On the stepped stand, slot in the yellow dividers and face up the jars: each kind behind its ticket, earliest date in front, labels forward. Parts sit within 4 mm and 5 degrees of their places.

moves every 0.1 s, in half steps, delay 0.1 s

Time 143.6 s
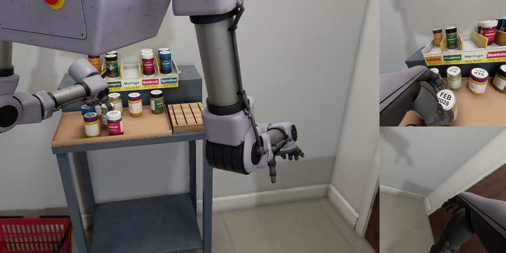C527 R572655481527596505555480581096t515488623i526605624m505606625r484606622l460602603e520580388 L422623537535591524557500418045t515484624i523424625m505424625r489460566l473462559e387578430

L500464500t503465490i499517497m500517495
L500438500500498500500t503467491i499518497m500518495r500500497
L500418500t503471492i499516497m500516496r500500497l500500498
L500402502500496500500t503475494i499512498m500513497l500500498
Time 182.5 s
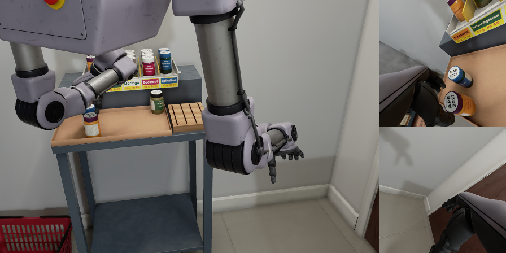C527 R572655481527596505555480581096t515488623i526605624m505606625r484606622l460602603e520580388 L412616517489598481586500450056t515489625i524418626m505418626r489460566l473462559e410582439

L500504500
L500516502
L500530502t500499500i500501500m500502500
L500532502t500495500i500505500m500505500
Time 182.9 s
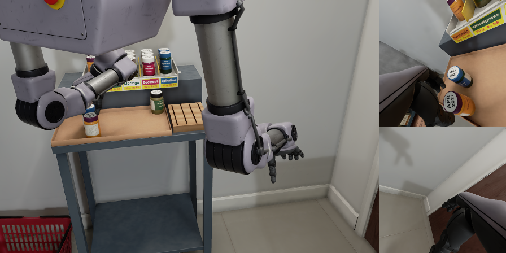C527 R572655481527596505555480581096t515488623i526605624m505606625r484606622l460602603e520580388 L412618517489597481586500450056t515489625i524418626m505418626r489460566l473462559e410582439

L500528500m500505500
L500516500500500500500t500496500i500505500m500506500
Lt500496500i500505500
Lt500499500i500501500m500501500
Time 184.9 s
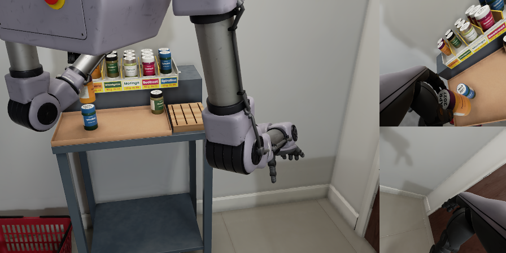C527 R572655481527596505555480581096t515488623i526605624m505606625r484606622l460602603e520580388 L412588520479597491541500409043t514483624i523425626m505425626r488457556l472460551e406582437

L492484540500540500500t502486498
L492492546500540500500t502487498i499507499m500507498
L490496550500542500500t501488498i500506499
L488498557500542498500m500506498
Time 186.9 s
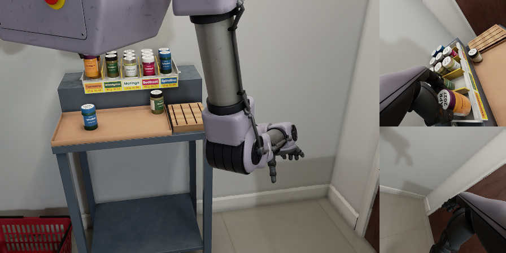C527 R572655481527596505555480581096t515488623i526605624m505606625r484606622l460602603e520580388 L402585578488598518416500445043t515484624i523425625m505426626r488457556l472460551e352541483

hold
Lt501487498
hold
L500502500
L502510504498496500500
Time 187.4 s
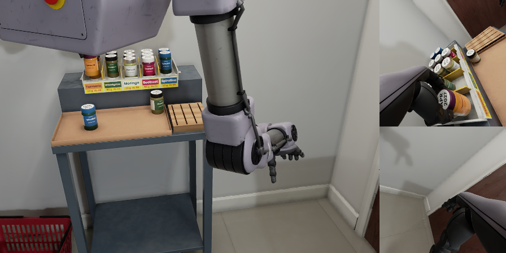C527 R572655481527596505555480581096t515488623i526605624m505606625r484606622l460602603e520580388 L401585579489597520413500450043t515484624i523425625m505426626r488457556l472460551e353541485

L502522506498494498500
L502532504
L502538500t501490499i500505499m500505499
L500528500t500497500i500502500m500502500
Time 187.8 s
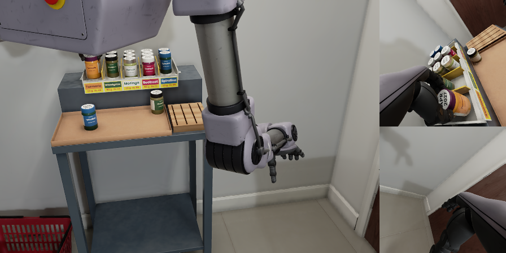C527 R572655481527596505555480581096t515488623i526605624m505606625r484606622l460602603e520580388 L402589580489598518415500448043t515484624i523425625m505426625r488457556l472460551e356545485

L500516500t500501500i500499500m500499500
hold
Li500499500m500499500
Lt500501500i500499500m500499500
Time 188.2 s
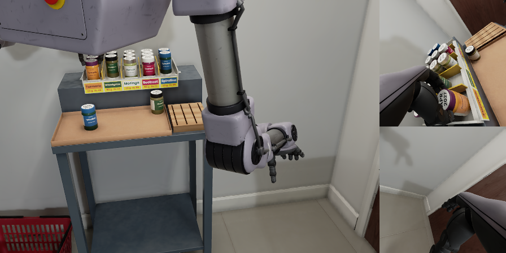C527 R572655481527596505555480581096t515488623i526605624m505606625r484606622l460602603e520580388 L402593580489598519415500448046t515485625i523424626m505425626r488457556l472460551e358547484

L500498500t500503500i500497500m500497500
L500488500t500506500i501494500m500493500r500501503l500501502
L502478498500498500500t500504500m500494500r500502506l500502505
L513480483500496500500t500501500r500503507l501502506
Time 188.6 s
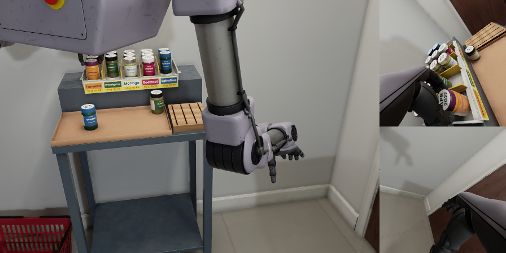C527 R572655481527596505555480581096t515488623i526605624m505606625r484606622l460602603e520580388 L402593580489598518415500448052t515488625i523421626m505421626r488458556l472460552e358547484

L525490465500492500500t500499500r500501506l500501505
L526510445500486500500r500500504l500500503
L521526429502482500500l500500502
L513540417502478500500t500499500
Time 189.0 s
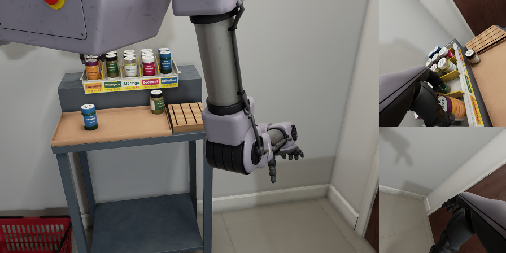C527 R572655481527596505555480581096t515488623i526605624m505606625r484606622l460602603e520580388 L405591574488598518418500443057t515489625i524418626m505417626r489460564l473462558e354546480

L508552410500476500500r500500501
L502562406498476500500
L498566408500476500500
L494566412500476500500
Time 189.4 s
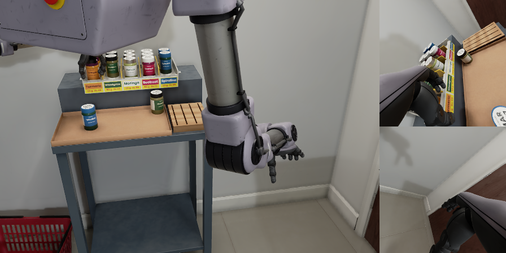C527 R572655481527596505555480581096t515488623i526605624m505606625r484606622l460602603e520580388 L407600556485597516428500430056t515489625i524418626m505417626r489460566l473462559e349549466

L493564420500478500500
L493554434498482502500
L494544448498488502500
L495526472500494502500
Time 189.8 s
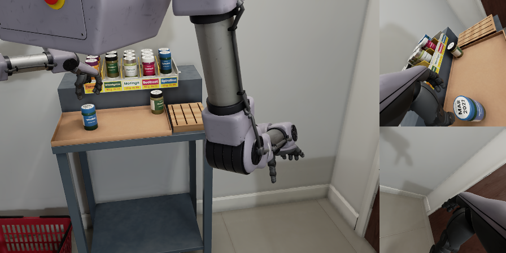C527 R572655481527596505555480581096t515488623i526605624m505606625r484606622l460602603e520580388 L406613539482597514440500420056t515489625i524418626m505417626r489460566l473462559e352558448

L498510490500498500500
hold
hold
L500514502
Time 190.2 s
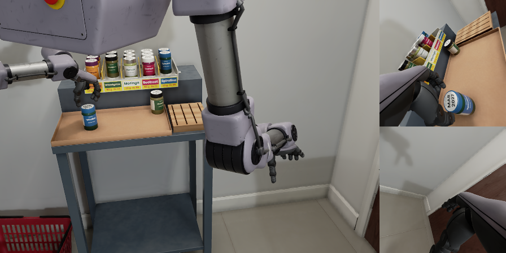C527 R572655481527596505555480581096t515488623i526605624m505606625r484606622l460602603e520580388 L405616535481597513442500418056t515489625i524418626m505417626r489460566l473462559e354560443

L500530502t500499500i500501500m500502500
L502534502t500496500i500505500m500506500
L502528500
L500516500t500495500i500505500m500506500
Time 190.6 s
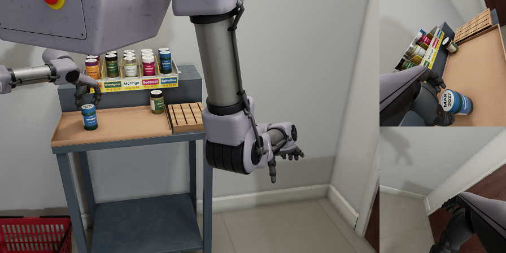C527 R572655481527596505555480581096t515488623i526605624m505606625r484606622l460602603e520580388 L405621536482597513442500418053t515488625i524419626m505420626r489460566l473462559e357563442

Lt500496500i500505500m500504500
Lt500496500
L500496500t501487498i500506499m500506498r500500499l500500499
L500484500t502474494i499512498m500512496r500500497l500500497
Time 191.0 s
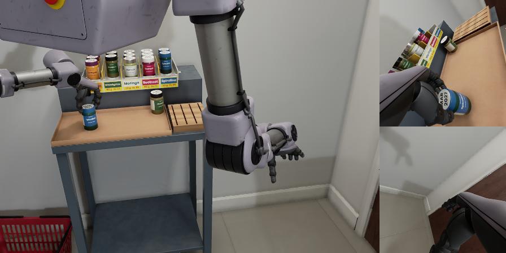C527 R572655481527596505555480581096t515488623i526605624m505606625r484606622l460602603e520580388 L405623536482597513442500418045t515485625i523424626m505425626r489460566l473462559e359564441

L504466502t503469492i499515497m500515495
L519450513t502474494i499513497m500512496r500500497
L537440525500502500500t502477495m500513497r500500497l500500498
L560430536500506500500t501481496i499511498m500511497l500500498
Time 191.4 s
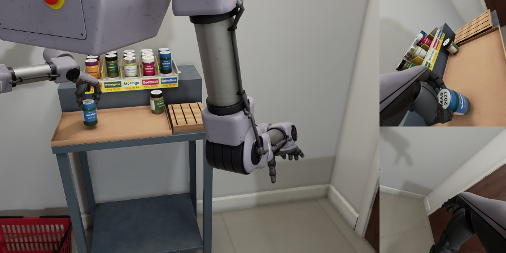C527 R572656481527596505555480581096t515488623i526605624m505606625r484606622l460602603e520580388 L407617536481597513442500418042t515482624i523425625m505426625r489460563l473462556e357563443

L574428541500506500500t501484497i499509499m500509498r500500497l500500498
L582428549500508500500t501487498i499507499m500507498l500499498
L584434551500508500500t501489498m500506498r500499497l500499498
L586436553500510500500t501490499i500506499m500506499l500499498
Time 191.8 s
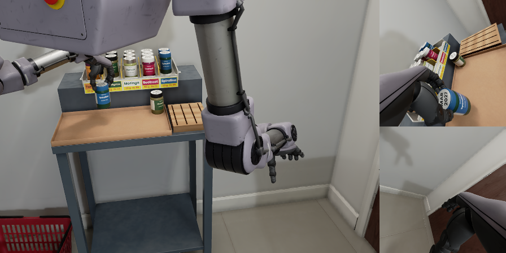C527 R572655481527596505555480581096t515488623i526605624m505606625r484606622l460602603e520580388 L420603545482597514439500421042t515483624i523425626m505426626r489460559l473462554e370570453

L588438554500510500500t501490499i500505499m500505499r500499498l500499498
L588442556500510500500t501489498i500506499r500499498
L590446556500510500500t501487498m500506498l500499499
L590448558500512500500r500499499
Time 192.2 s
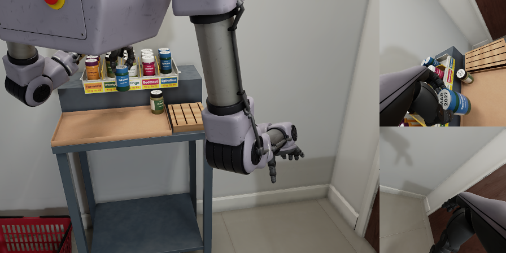C527 R572655481527596505555480581096t515488623i526605624m505606625r484606622l460602603e520580388 L438591556483597515434500425043t515484625i523425625m505426626r488458557l472461551e396576466

L591452560500512500500t501486498i500507499m500507498
L591456564502512500500t501485498
L589462564502510500500
L583472567502510500500
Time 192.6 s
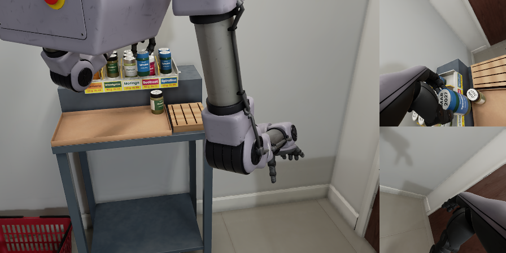C527 R572655481527596505555480581096t515488623i526605624m505606625r484606622l460602603e520580388 L457581568484597516428500431043t515484624i523425625m505427625r488457556l472460551e420571479

L577480569500510500500
L563494565500510500500
L548506560502510500500
L526522549502508500500t501487498
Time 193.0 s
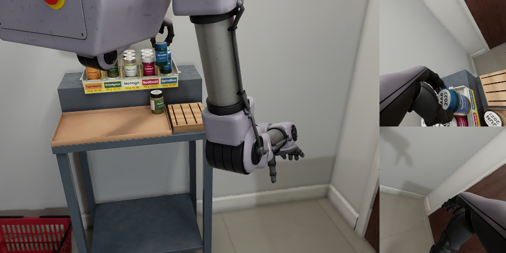C527 R572655481527596505555480581096t515488623i526605624m505606625r484606622l460602603e520580388 L473577582485597517423499436043t515483624i523425625m505426625r488457556l472460551e435560491

L508532542502506498500
L493536530502504498500
L491536520500504500500
L492526512500502500500
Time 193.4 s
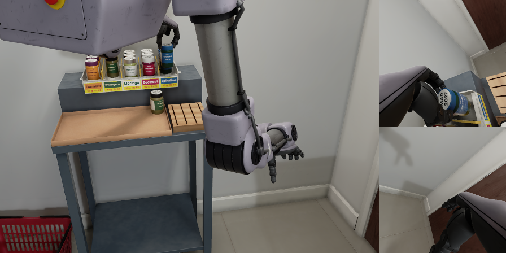C527 R572655481527596505555480581096t515488623i526605624m505606625r484606622l460602603e520580388 L476582591487597518420500440043t515484624i523425625m505427625r488457556l472460551e437555496

hold
hold
hold
L500510502498500498500
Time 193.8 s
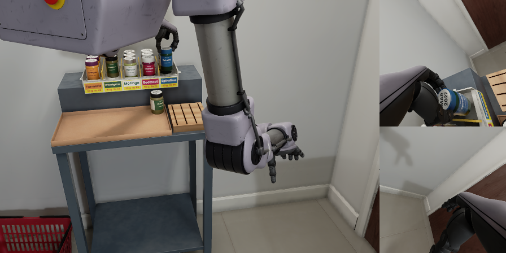C527 R572655481527596505555480581096t515488623i526605624m505606625r484606622l460602603e520580388 L475585592487597518419500441043t515484624i523425625m505427625r488457556l472460551e436554497

L500522506496500498500
L500534506
L502536504t501490499i500505499m500505499
L502530500t500497500i500502500m500502500
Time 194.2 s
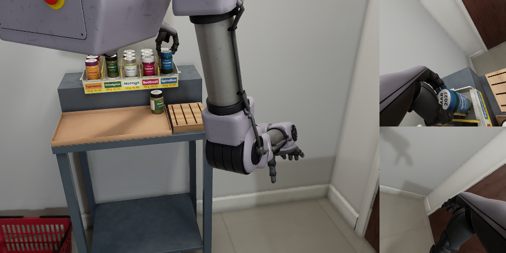C527 R572655481527596505555480581096t515488623i526605624m505606625r484606622l460602603e520580388 L475589593487598516419499441043t515484624i523425625m505427625r488457556l472460551e436554498

L500514500t500501500i500499500m500499500
L500504500
Li500499500m500499500
Lt500501500i500499500m500499500
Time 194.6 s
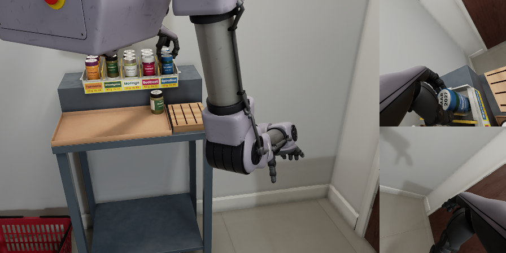C527 R572655481527596505555480581096t515488623i526605624m505606625r484606622l460602603e520580388 L475593593487598516419499441046t515486625i523424625m505425626r488457556l472460551e436554497

L500498500t500503500i500497500m500497500
L500488500t500506500i501494500m500493500r500501503l500501502
L502478498500502500500t500504500r500502506l501502505
L512480488502506500500t500501500r500503507l501502506
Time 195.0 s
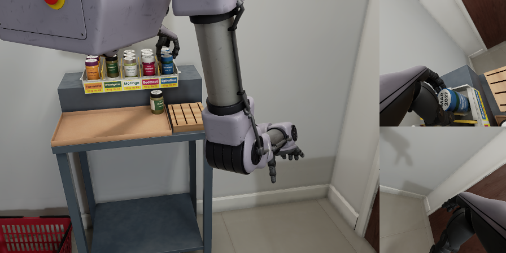C527 R572655481527596505555480581096t515488623i526605624m505606625r484606622l460602603e520580388 L475593593487598516419499441052t515488625i523421625m505422626r488458556l472460551e436554497

L521490473506512502500t500499500r500501506l500501505
L522508455508516504500r500500504l500500504
L514524445510520506500r500500503
L498540440510520506500t500499500
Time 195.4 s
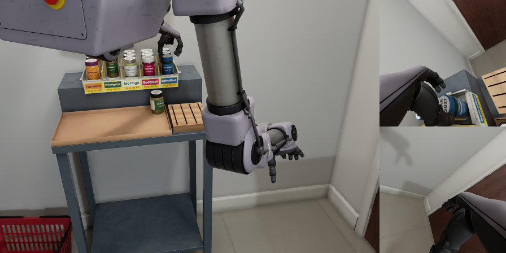C527 R572655481527596505555480581096t515488623i526605624m505606625r484606622l460602603e520580388 L479590588488597521415501447057t515489625i524418625m505418626r489460564l473462558e437557493

L483550439512522506500
L471560439512522506500
L464566441512522506500
L456568454510518506500
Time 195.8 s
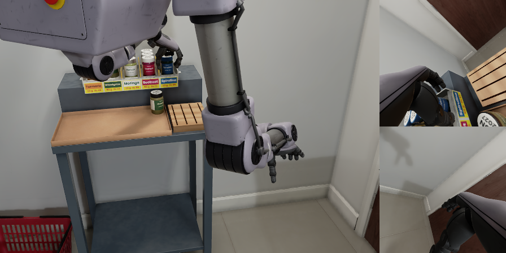C527 R572655481527596505555480581096t515488623i526605624m505606625r484606622l460602603e520580388 L476600576488594531408501461056t515489625i524418625m505418626r489460566l473462559e432568480

L453566466510516504500
L457556482508512504500
L466548489506510504500
L480528497
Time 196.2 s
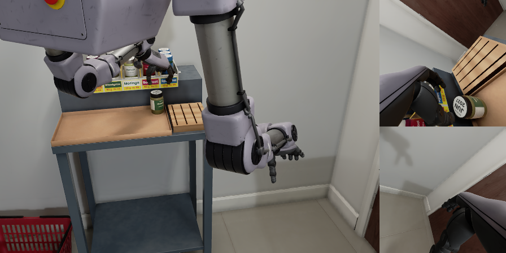C527 R572655481527596505555480581096t515488623i526605624m505606625r484606622l460602603e520580388 L467613569489591539404500472056t515489625i524418625m505418626r489460566l473462559e421575471

L492512500502502500500
hold
hold
L502514500
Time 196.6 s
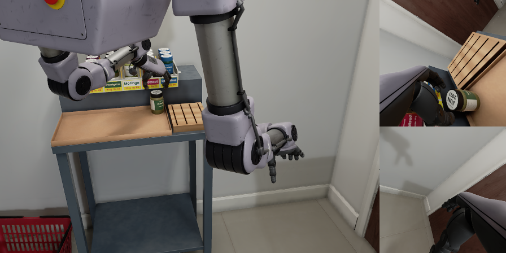C527 R572655481527596505555480581096t515488623i526605624m505606625r484606622l460602603e520580388 L465617569489590541403500474056t515489625i524418625m505418626r489460566l473462559e419576470

L502530500t500499500i500502500m500502500
L502536498t500495500i500505500m500506500
L502528498
L500516500t500495500i500505500m500506500
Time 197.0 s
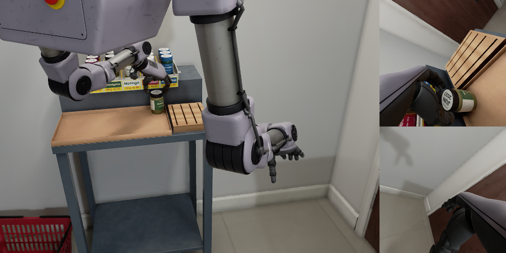C527 R572655481527596505555480581096t515488623i526605624m505606625r484606622l460602603e520580388 L465621569489590541403500474052t515487625i524420625m505420626r489460566l473462559e419576470

Lt500496500i500505500
Lt501500500i500501500m500501500
L500496500t501485498i500506499m500507498r500500499l500500499
L500484500t502471492i499513497m500513495r500500497l500500497
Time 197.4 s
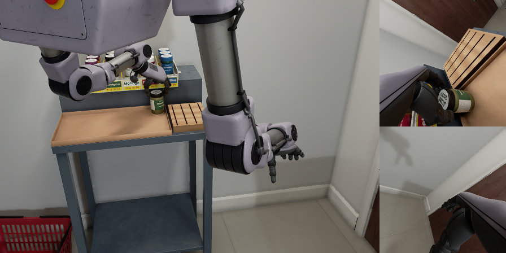C527 R572655481527596505555480581096t515488623i526605624m505606625r484606622l460602603e520580388 L465623569489590541403500474045t515485625i523424626m505425626r489460566l473462559e419576470

L498466500t503467490i499516496m500516494
L486442497500504500500t502472493i499514498m500514496r500500497l500500498
L470424489498510500500t502475494r500500497l500500498
L453410484498516500500t502478495i499512498m500512497l500500498
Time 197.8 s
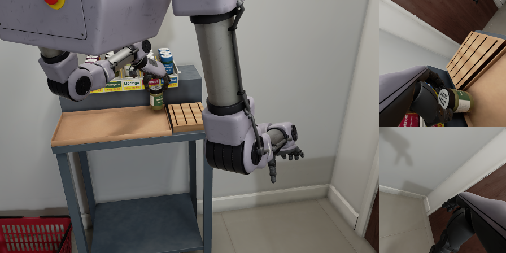C527 R572655481527596505555480581096t515488623i526605624m505606625r484606622l460602603e520580388 L464617568489590541403500475042t515482624i523424625m505426625r489460563l473462557e418576470

L443404484500520500500t502483497i499510499m500510498r500500497l500500498
L433400487500522500500t502487498i499507499m500508498l500499498
L427404489498526500500t501490499i500506499m500506499r500499497l500499498
L420408497498528500500t501492499i500504499m500505499l500499498
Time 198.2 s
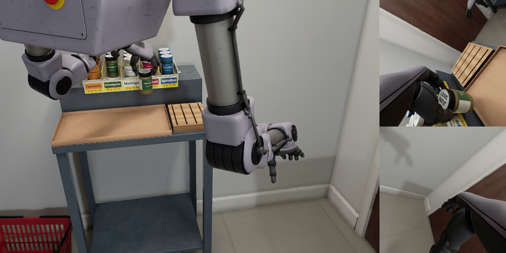C527 R572655481527596505555480581096t515488623i526605624m505606625r484606622l460602603e520580388 L454598565495590543401500488042t515483624i523425626m505426626r489460559l473462554e402574473

L416416503498530500500t501493499m500504499r500499499
L412428514498530500500t501491499r500498499l500499499
L411442526498530498500t501488498i500506499m500506498
L414466540500528498500t501484498i499507499m500507498
